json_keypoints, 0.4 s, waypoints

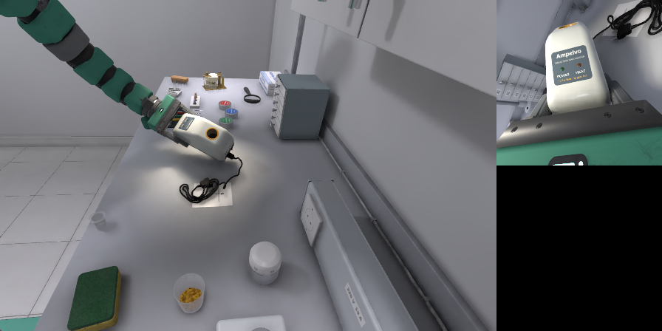R 604 402 85, 85 -26 -46, -51 -66 -55, 81. Camera 683 -284 472, 12 79 -60, 99 -10 6
{"arm": {"points": [501.8, 433.4, 140.5, 629.1, 435.2, 113.3, 578.1, 368.5, 57.4]}}

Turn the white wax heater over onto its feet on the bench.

{"arm": {"points": [510.2, 451.3, 124.2, 626.2, 450.6, 68.4, 585.2, 367.4, 61.6]}}
